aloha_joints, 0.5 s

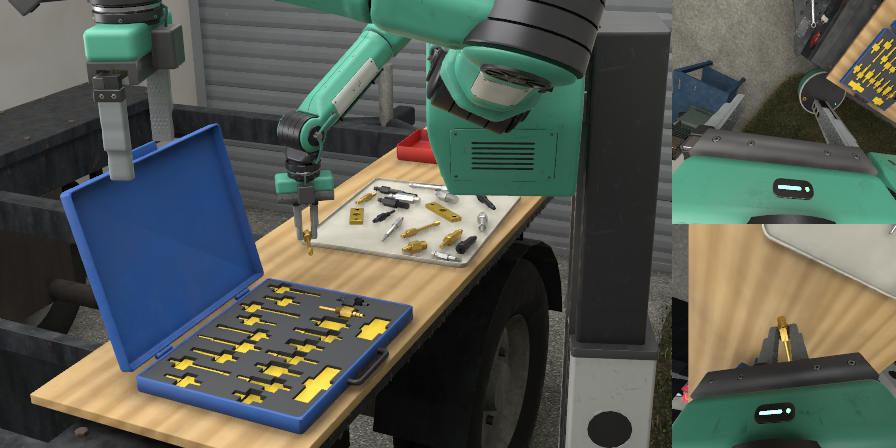R joints 71 70 -111 114 -115 59 -52, 421 -388 77, 0 -2 -100, -97 -26 0, 17. L joints 24 111 -7 107 114 -101 13, 389 559 550, 0 0 -100, 0 -100 0, 110. Torso joints 863. Base. Camera 64 1437 827, 15 -92 -37, -99 -15 -4
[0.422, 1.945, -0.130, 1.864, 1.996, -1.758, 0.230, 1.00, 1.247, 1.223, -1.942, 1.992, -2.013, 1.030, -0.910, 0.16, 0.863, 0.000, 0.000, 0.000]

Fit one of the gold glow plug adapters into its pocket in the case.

[0.421, 1.946, -0.128, 1.863, 1.998, -1.760, 0.229, 1.00, 1.216, 1.114, -1.906, 2.034, -2.057, 1.095, -0.385, 0.00, 0.862, 0.000, 0.000, 0.000]
